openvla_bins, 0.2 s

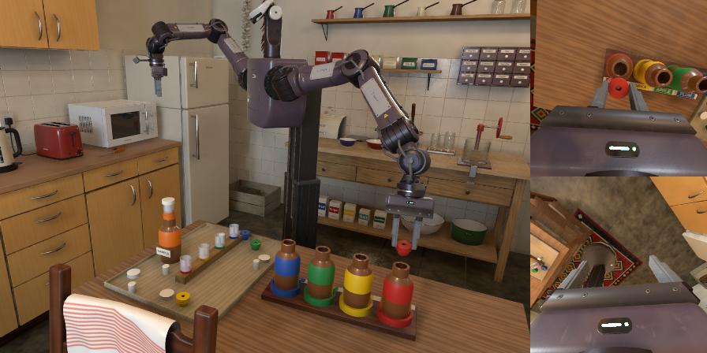R -498 -390 1738, -2 96 29, -33 -29 90, 110. L 353 169 946, -9 99 7, -96 -11 26, 36. Base. Camera 646, 3 -96 -29

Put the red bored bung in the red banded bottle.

128 128 128 128 128 128 255 126 131 125 128 128 128 61 128 128 128
